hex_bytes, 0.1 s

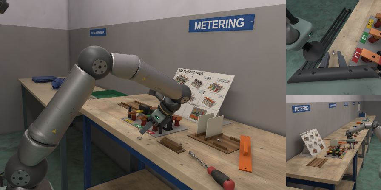R 20 337 888, -60 77 22, 35 0 94, 26. Base. Camera 385, 1 21 98, 100 -4 0

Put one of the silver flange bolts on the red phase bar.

7E780384C8068007F8C2B800800800
